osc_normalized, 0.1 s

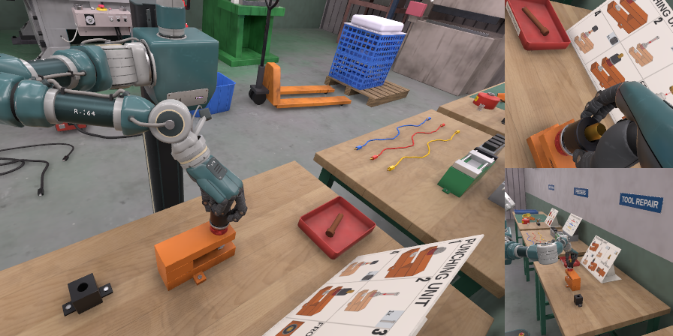R 497 -86 156, 0 -1 -100, 80 60 -1, 36, tips 13 21 124, 23 71 125, 6 72 125, -10 43 56, -22 42 51. Base. Camera 832 -311 593, -60 52 -61, 57 81 14

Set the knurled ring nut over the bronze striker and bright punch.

[0.000, 0.000, 0.000, -0.009, 0.010, -0.290, 0.58, 0.000, 0.000, 0.000, 0.000, 0.000, 0.000, 0.000, 0.000, 0.000, 0.000, 0.000, 0.000, 0.000, 0.000, 0.000, 0.000, 0.000, 0.000]
